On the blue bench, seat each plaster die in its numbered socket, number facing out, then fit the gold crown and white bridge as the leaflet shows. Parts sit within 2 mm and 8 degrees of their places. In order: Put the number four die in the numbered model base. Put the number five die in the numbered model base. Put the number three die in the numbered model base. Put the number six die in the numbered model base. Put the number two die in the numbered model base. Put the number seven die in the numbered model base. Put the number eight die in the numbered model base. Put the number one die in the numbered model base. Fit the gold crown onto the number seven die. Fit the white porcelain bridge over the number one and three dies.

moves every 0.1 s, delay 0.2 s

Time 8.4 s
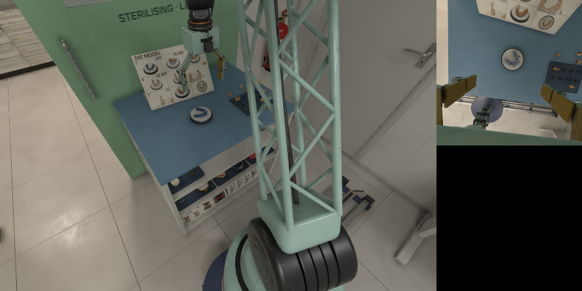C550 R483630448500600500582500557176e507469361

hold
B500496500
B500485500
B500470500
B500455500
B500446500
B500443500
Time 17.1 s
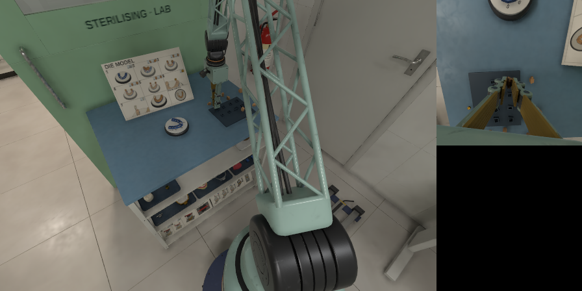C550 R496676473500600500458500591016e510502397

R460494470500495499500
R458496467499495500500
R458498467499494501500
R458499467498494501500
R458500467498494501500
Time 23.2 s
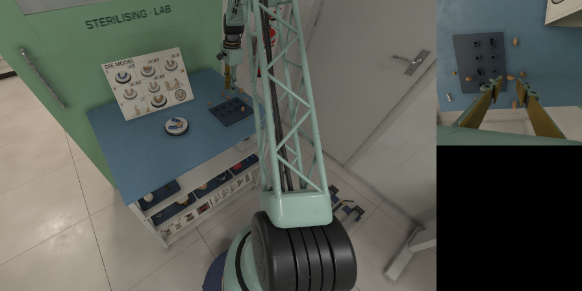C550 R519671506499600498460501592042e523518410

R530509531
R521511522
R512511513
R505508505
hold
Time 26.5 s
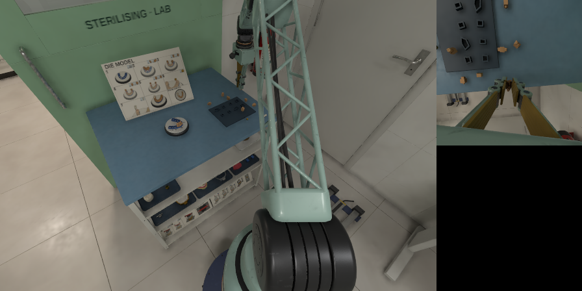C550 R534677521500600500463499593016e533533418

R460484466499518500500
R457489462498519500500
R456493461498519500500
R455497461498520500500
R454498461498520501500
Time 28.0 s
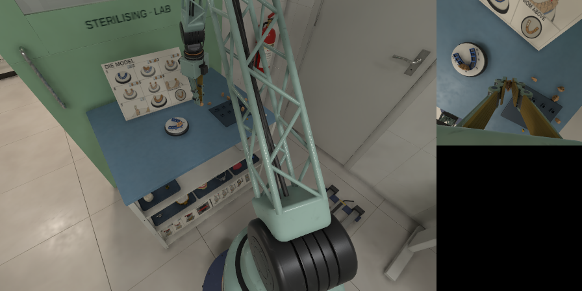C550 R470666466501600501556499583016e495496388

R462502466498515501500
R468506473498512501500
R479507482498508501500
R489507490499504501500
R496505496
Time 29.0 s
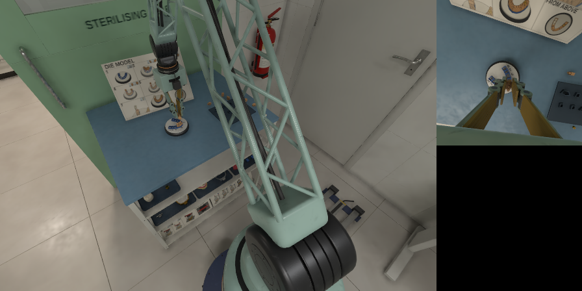C550 R447669446500600500579500561016e479493379

R500505500
R500507500
R500506500
R500505500
R500505500
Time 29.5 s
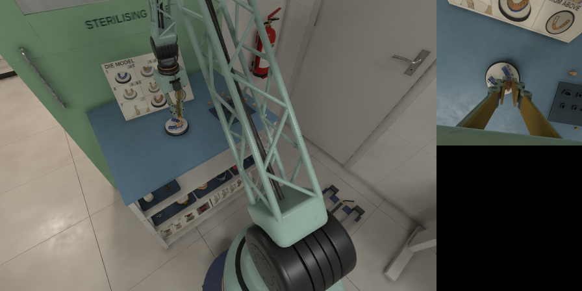C550 R447671446500600500580500560016e479494380

R500506500
R500506500
R501505499
R502504498
R502503498
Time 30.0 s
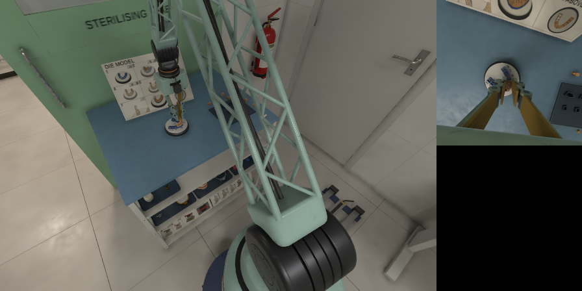C550 R447674446500600500580500560016e478495381

R500503500
R499503500
R500504500
R500504500
R500504500
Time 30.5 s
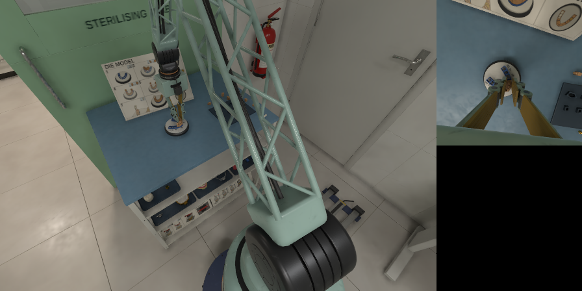C550 R447676445500600500580500560016e478496382

R500503500
R500503500
hold
hold
R500500500
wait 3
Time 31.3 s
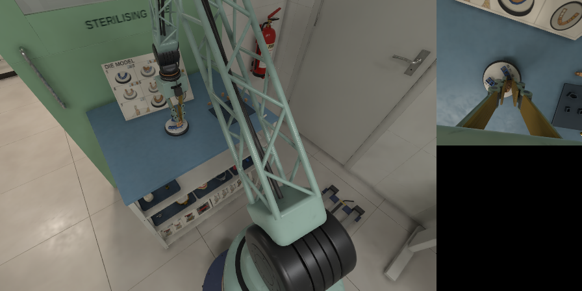C550 R447677445500600500580500560016e478497383

R500500500500500500510
R500500500500500500508
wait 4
R500498500
R500493500
R500486500
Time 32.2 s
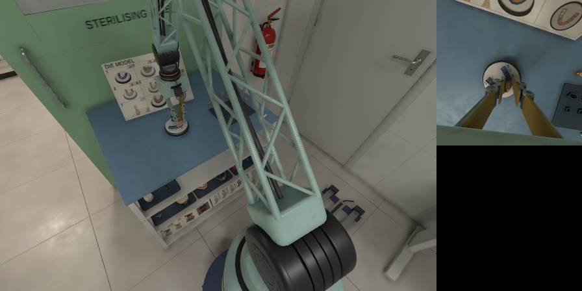C550 R447677445500600500580500560024e478497383

R501479501
R505477506500502500518
R512481514499505500500
R519489523499509500500
R526497532499512500500
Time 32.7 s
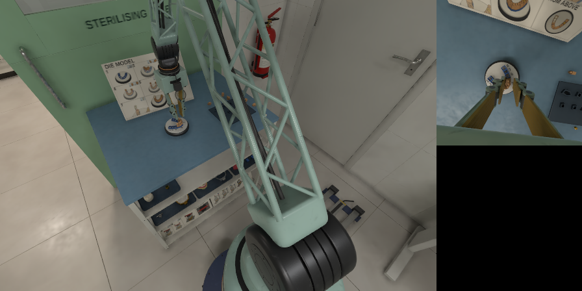C550 R448669446500600501580499559024e480492380

R532501538500514500500
R535505541500515500500
R535505541501515500500
R536504541501514500500
R536505542501514499500
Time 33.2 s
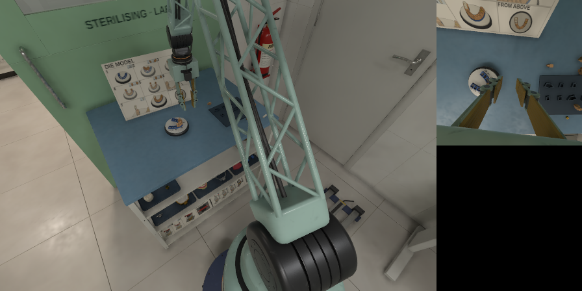C550 R462667462500600499591501541042e490496387

R536505542502514499500
R535505541502514499500
R536504542502514499500
R536505542502514499500
R535505542502514499500
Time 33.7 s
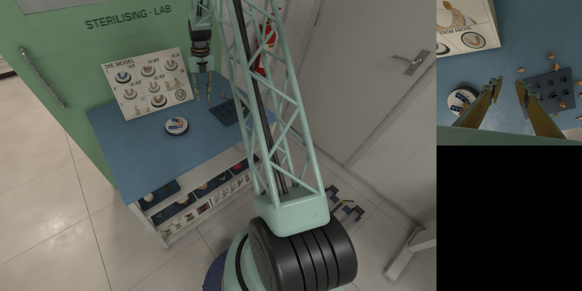C550 R480669483499600499599501517042e501506399

R535505541502513500500
R534505542502513500500
R532506538502512499500
R526509532502510499500
R519511523502507499500
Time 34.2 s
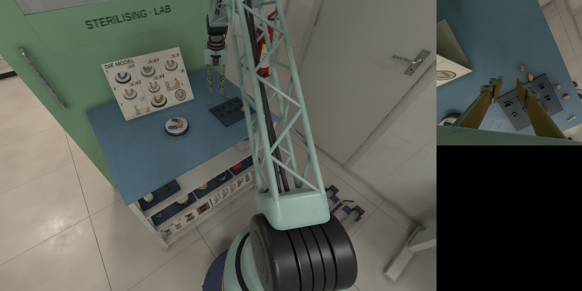C550 R498672504499600499600501492042e513519410

R512511514502504499500
R505509506
hold
hold
R499499500501500500500
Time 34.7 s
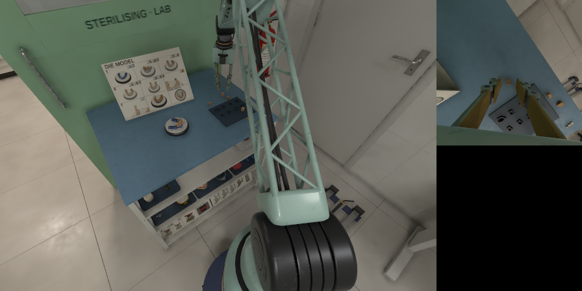C550 R508676515500600499598500481042e518530416

hold
hold
hold
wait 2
R501500500
hold
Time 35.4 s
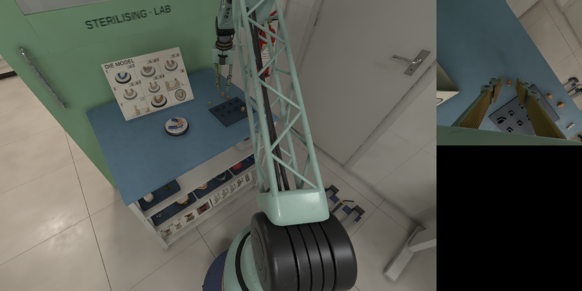C550 R508676515500600500598500481042e518529416

hold
hold
R500505500500500500485
R500510499500499500500
R500513499
R500513499
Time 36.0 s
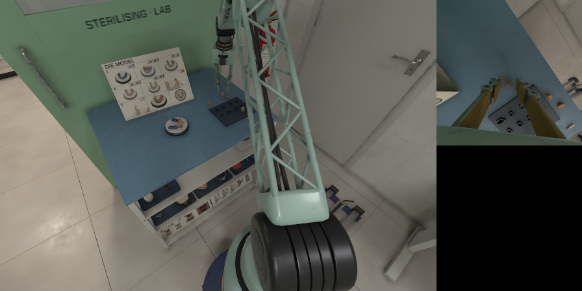C550 R508678515500600500598500481042e518529416

R500511499
R500510500
R500506500
R500504500
hold
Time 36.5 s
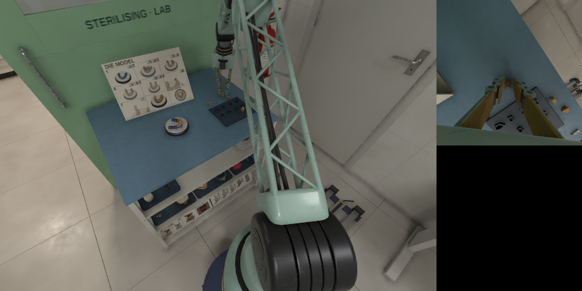C550 R508683515500600500598500482027e518532417

hold
R500500500500499500481
hold
hold
hold
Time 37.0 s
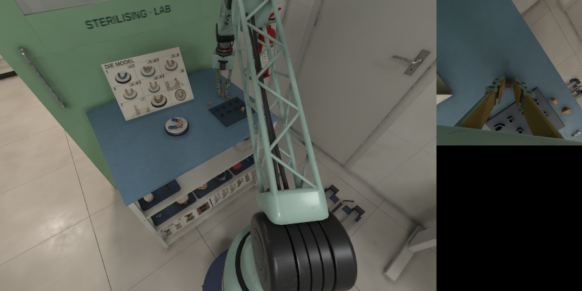C550 R508684515500600500599500483021e518533418

hold
R500500500500500500494
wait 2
R500494500
R499487500
R498479498
R496477496500498500500
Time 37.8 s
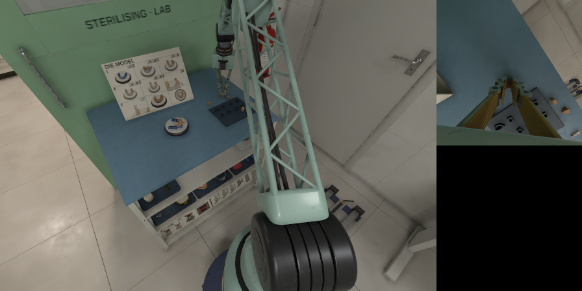C550 R508683514500600500599500483014e518533417

R491476489500493500500
R484476482500487500500
R476480471499481499500
R471483464499477499500
R467488460498474499500
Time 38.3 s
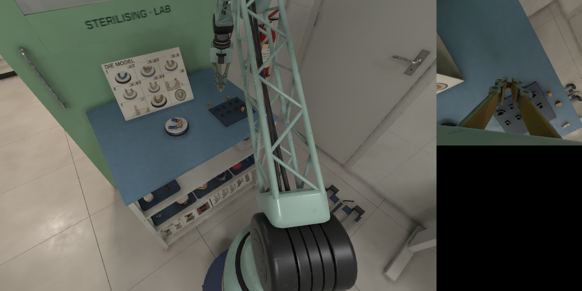C550 R503671509499600502600501496014e516522412

R466491459498473500500
R465496458497472500500
R465498458498472500500
R464500458498471500500
R465500457498471500500
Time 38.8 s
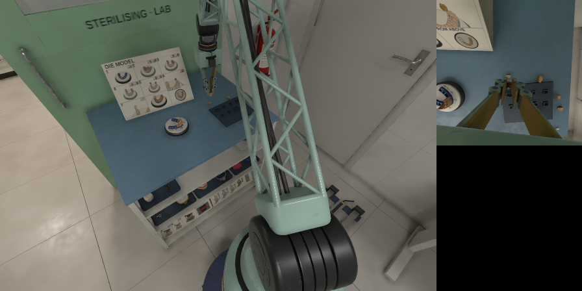C550 R485666489500600502591499542014e506507400

R465500457498471501500
R465500457498471501500
R465500458498471500500
R465500458498471500500
R465500458498471500500
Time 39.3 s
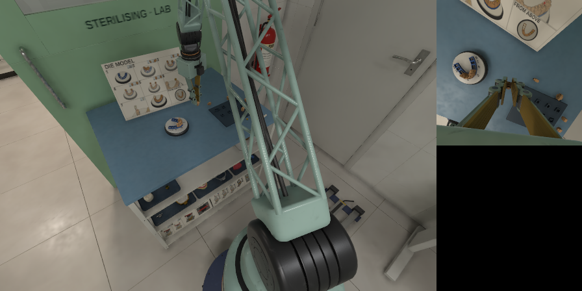C550 R467666467500600502557499582014e494497389

R465500458498470501500
R464500458498470501500
R466501460498471501500
R470502464498475500500
R476505471499480501500
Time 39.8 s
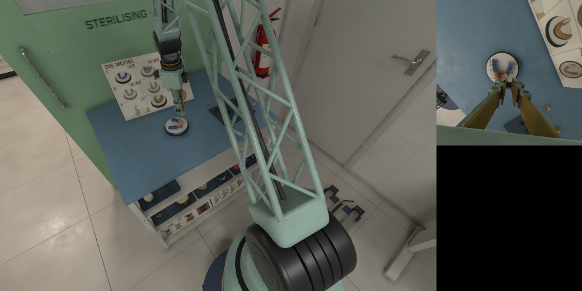C550 R449666445501600501508499600014e482491379

R485508482499487501500
R492508491499493501500
R497505497
hold
hold
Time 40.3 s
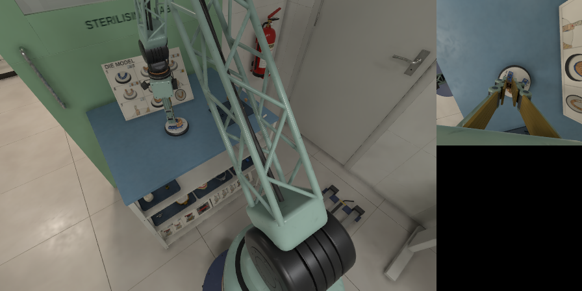C550 R440669435500600501481500598014e474489373

R500500500
R500502500
R500504500500499500500
R500506500
R500506500
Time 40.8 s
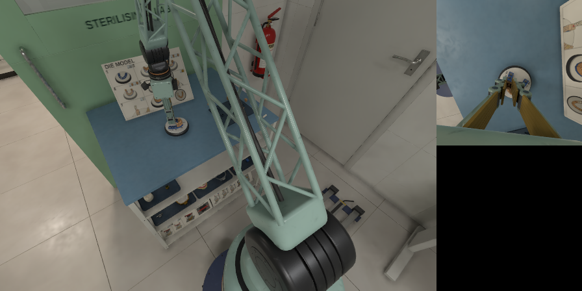C550 R440670435500600500481500598014e474490374

R500506500
R500506500
R500506500
R500505500
R501504500
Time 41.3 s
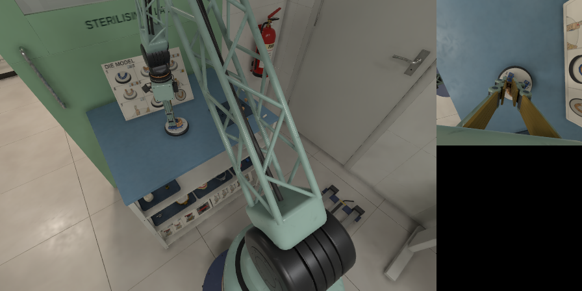C550 R440673435500600500481500598014e473492375

R502504500
R502504500
R501504500
R500503500
R500503500
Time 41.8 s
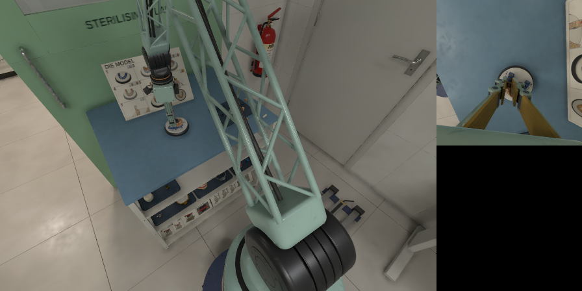C550 R440675435500600500481500598014e473493376

R500504500
R500504500
R500503500
R500502500
hold
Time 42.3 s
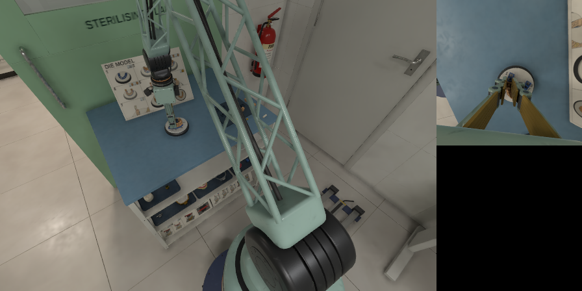C550 R440677435500600500481500598014e473494377

hold
R500500500
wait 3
R500500500500500500510
R500500500500500500508
hold
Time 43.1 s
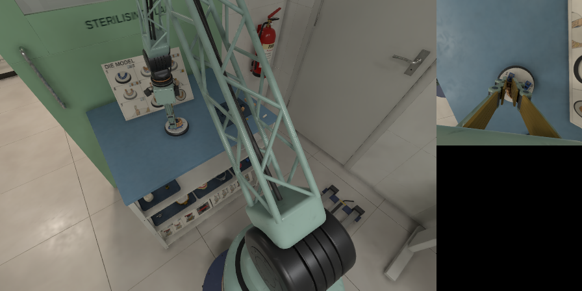C550 R440677435500600500481500598014e473494377

hold
R500498500
R500492500
R500485501500501500500
R502478502
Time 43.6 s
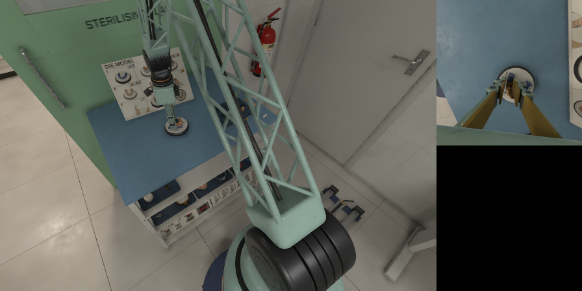C550 R440677435500600500481500598022e473494377

R506478507499503499520
R514481514497507498500
R523489523496512497500
R532497532496516496500
R538502538495519495500
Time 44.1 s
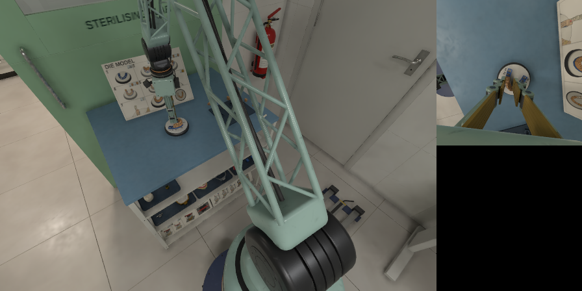C550 R443667438501600499486501599026e477490375

R540504541495520494500
R541505541496520494500
R541504541497520493500
R541505541497520493500
R541505541497519492500
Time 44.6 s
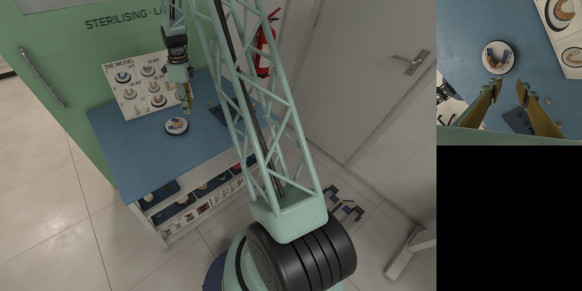C550 R462667456507599489518510598042e486499388

R541505541497519492500
R541505541497519492500
R541506541497519491500
R541505540498519491500
R540505541498519490500
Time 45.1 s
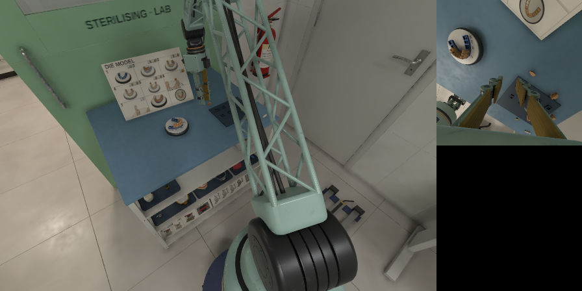C550 R482669476512597478552513584042e497515404

R541505541498519490500
R540507540498518490500
R538508537498517490500
R533510532498515491500
R524514524499512493500
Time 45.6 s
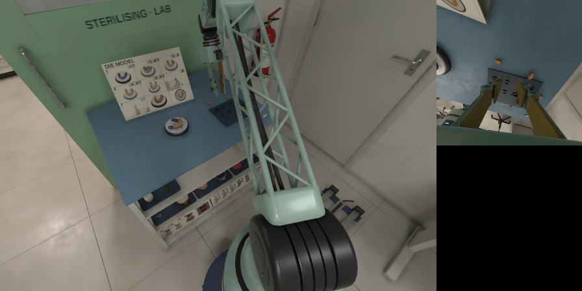C550 R503670497517593467579508561042e507541419

R516516514500508495500
R507515507500503496500
R502512503
R500507500
R500502500
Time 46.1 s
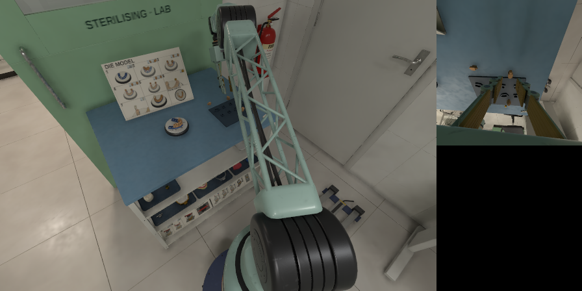C550 R514676507518590461589501545042e513565428

hold
hold
R500504500500500500488
R500508500
R500513500
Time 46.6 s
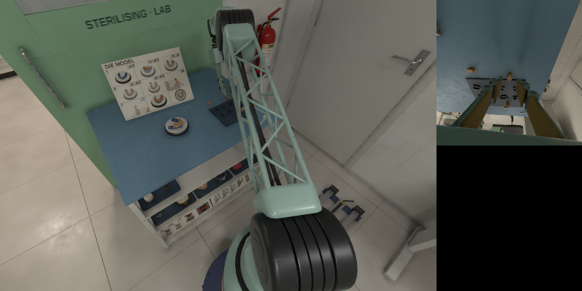C550 R514678507520590461589500545042e512567428

R500512500
R500511500
R500509500
R500507500
hold
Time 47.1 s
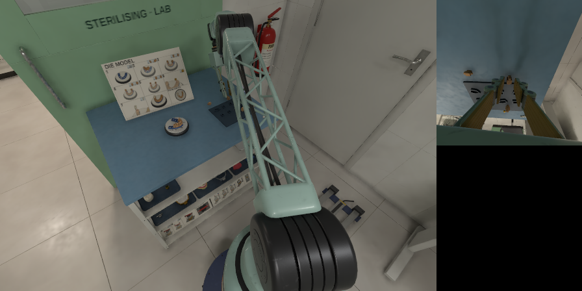C550 R514683507520590461589500545030e512570429

R500502500
R500500500501500500470
hold
R500500500
hold
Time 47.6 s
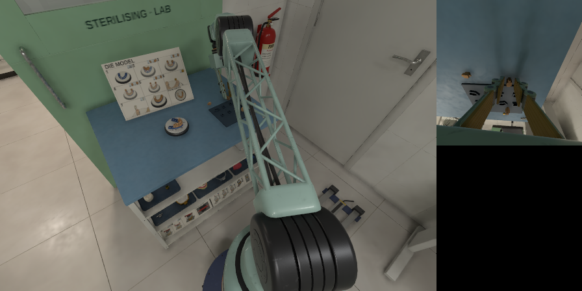C550 R514685507520590461589500545030e512571429

hold
hold
hold
hold
R500495500
R500488500
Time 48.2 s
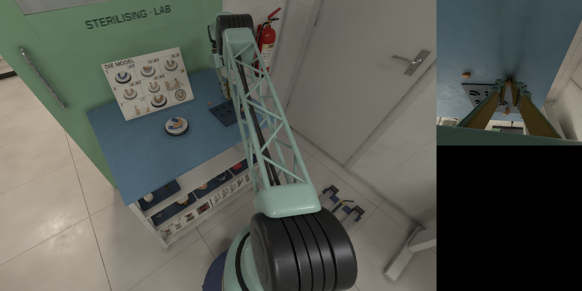C550 R514685507520590461589500545014e512570429

R500479500
R500475500501501502500
R499476500504502505500
R499481501509504509500
R498490501514508512500
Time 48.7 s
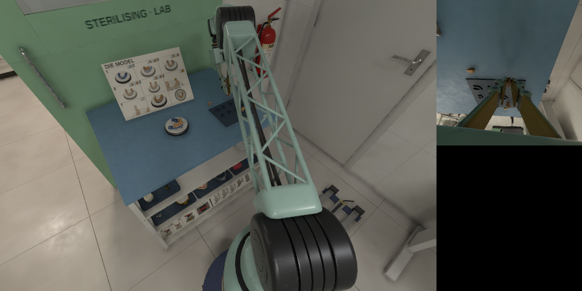C550 R514677507518591463589500545014e512565428

R498494501517510514500
R497497500519512514500
R497498500520514514500
R497499501522517513500
R497499501522518511500
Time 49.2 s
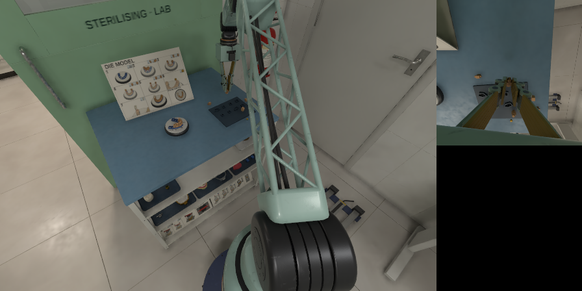C550 R513673508497599485594508532014e521535419

R498499500522519508500
R498499500522519506500
R498500500521519502500
R499500500520519499500
R498501500519519496500
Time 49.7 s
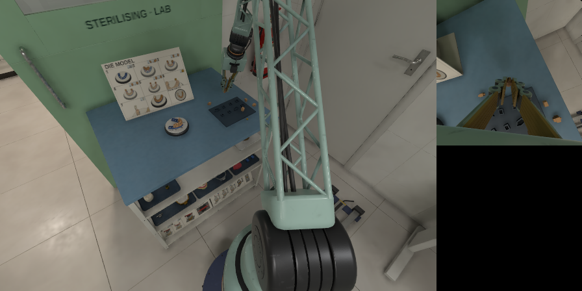C550 R511674508484595526599515505014e528510405

R498501500520519494500
R498502499520518493500
R503507494520517491500
R499501500522517489500
R498503499520518486500
